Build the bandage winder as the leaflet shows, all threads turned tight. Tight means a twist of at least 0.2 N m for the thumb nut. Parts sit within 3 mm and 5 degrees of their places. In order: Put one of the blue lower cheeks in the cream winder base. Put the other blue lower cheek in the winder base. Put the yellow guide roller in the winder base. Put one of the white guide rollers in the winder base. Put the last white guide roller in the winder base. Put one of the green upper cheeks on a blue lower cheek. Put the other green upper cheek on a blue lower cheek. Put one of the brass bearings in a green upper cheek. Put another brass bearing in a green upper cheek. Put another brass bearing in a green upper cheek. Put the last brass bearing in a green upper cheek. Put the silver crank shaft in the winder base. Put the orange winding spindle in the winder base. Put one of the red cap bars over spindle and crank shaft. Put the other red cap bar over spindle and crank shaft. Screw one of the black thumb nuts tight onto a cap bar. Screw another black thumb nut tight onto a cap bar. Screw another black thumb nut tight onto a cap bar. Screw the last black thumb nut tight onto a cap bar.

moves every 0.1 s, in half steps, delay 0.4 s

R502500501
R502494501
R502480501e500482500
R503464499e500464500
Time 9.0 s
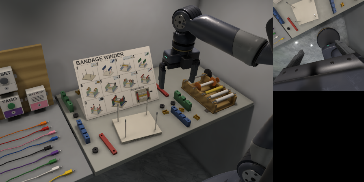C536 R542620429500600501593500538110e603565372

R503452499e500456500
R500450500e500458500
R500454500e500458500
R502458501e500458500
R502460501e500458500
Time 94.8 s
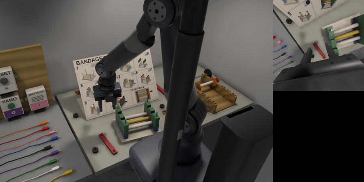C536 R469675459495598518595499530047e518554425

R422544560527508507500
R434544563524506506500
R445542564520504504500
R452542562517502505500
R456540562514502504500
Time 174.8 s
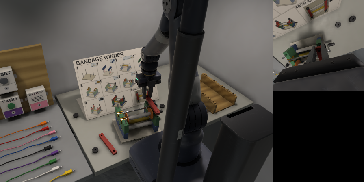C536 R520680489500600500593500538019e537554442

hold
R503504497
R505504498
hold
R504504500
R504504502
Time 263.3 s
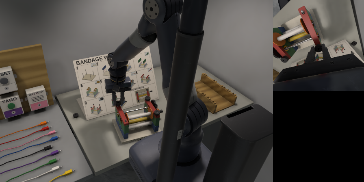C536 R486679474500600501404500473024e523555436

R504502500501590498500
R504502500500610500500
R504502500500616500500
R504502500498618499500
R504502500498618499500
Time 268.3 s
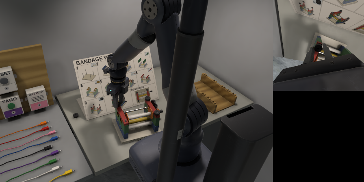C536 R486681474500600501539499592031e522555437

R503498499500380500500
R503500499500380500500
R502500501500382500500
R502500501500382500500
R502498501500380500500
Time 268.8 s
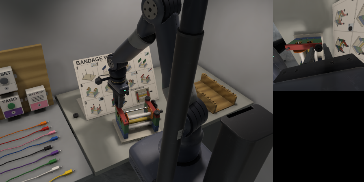C536 R486681474500600501426500567031e522555437

R502498501500396500490
R500500500500480500500
R503500499500568500500
R504500500500612500500
R504500500500620500500
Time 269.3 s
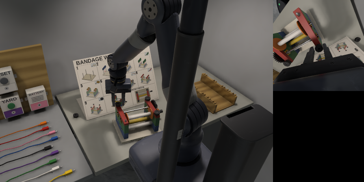C536 R486681474500600501405500468027e522555437

R504500500500620500495
R504500500500620500500
R504500500500620500500
R503500499500622500500
R503500499500622500500
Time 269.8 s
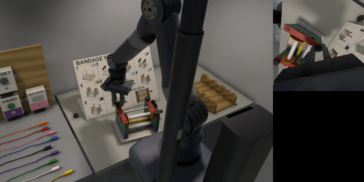C536 R486681474500600501415500553025e522555437

R503500499500618500500
R503500499500618500500
R503500499500620500500
R503500499500622500500
R504500500500618500500
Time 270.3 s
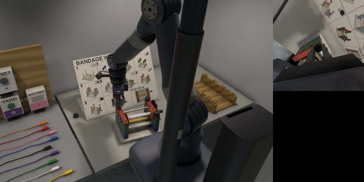C536 R486681474500600501511499599024e522555437

R504500500500618500500
R504500500500620500500
R504500500500620500500
R504500500500620500500
R504500500500620500500
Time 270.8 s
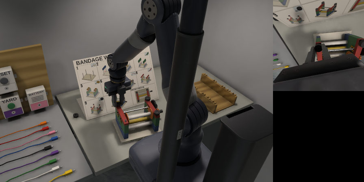C536 R486681474500600500594500534024e522555437

R504500500501620498500
R504500500501618498500
R504500500500618500500
R504500500500618500500
R504500500500618500500
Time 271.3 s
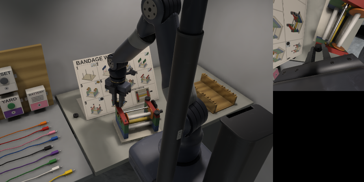C536 R486681474500600500571500430024e522555437

R504500500500620500500
R504500500500612500500
R504500500500570500500
R505500498501526498500
hold
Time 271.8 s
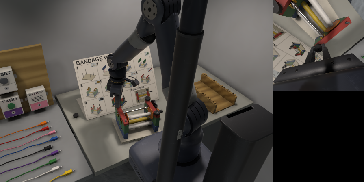C536 R486681474500600500469500405024e522556437

hold
R505500498500448500510
R505498498500398500507
R504498500500382500500
R502498501500380500500
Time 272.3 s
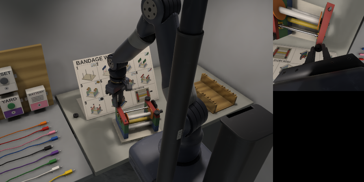C536 R486681474500600501440500420024e522555437

R500500500500380500500
R500500500500382500500
R502498501500382500500
R502498501500380500500
R502498501500380500500
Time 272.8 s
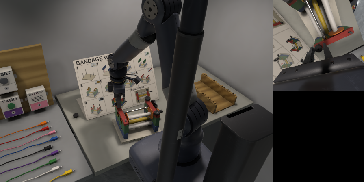C536 R486681474500600500539500408031e522555437

R501500498500382500500
R501500498500382500500
R502500501500382500500
R502498501500382500500
R503498499500380500500
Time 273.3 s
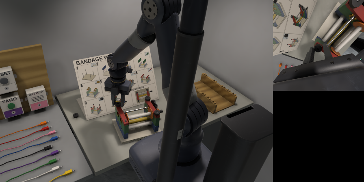C536 R486681474500600501600500495031e522555437

R503500499500380500500
R502500501498382499500
R502500501498382499500
R500498500500380500500
R501498498500380500500
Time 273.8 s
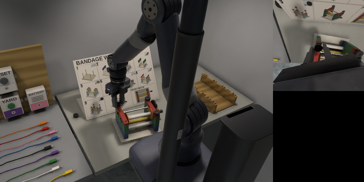C536 R486681474500600501548499588031e522555437

R503498499500382500500
R502500501500380500500
R502500501500382500500
R503500499500382500500
R503498499499382502500
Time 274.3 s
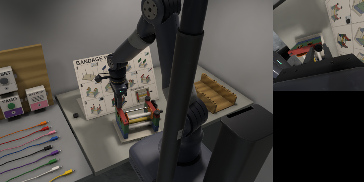C536 R486681474500600501443500582031e522555437

R502498501499382502500
R502500501500398500490
R501500498500478500500
R501500498500570500500
R504498500500612500500
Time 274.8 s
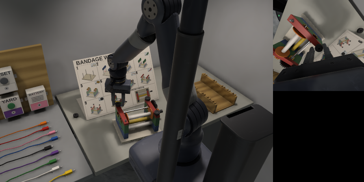C536 R486681474500600500401500485031e522555437

R504498500500620500500
R504498500500622500495
R504500500500622500500
R504500500500622500500
R504500500500620500500
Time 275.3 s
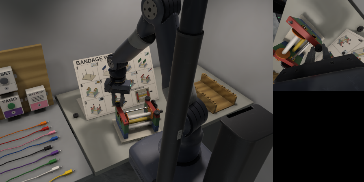C536 R486681474500600501405499532025e522555437

R504500500498620499500
R504500500498620499500
R504500500500622500500
R504500500500622500500
R505500498500622500500
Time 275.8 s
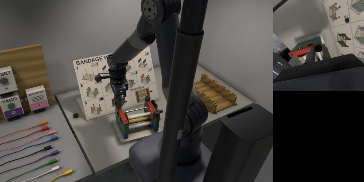C536 R486681474500600501488499599024e522555437

R505500498500622500500
R505500498500620500500
R505500498500620500500
R505500498500622500500
R505500498500622500500
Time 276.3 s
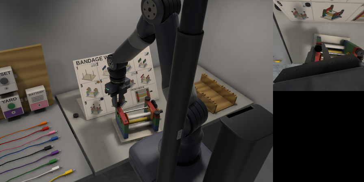C536 R486681474500600501584500554024e522555437

R505500498500622500500
R503500497500622500500
R503500499500620500500
R503500499500620500500
R503500499500622500500
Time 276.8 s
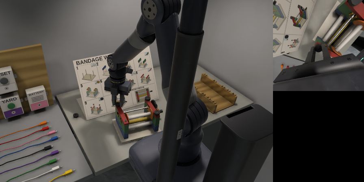C536 R486681474500600501586500448024e522556437

R503500499500618500500
R503500499500620500500
R503500499500612500500
R503500499500568500500
R503500499500526500500
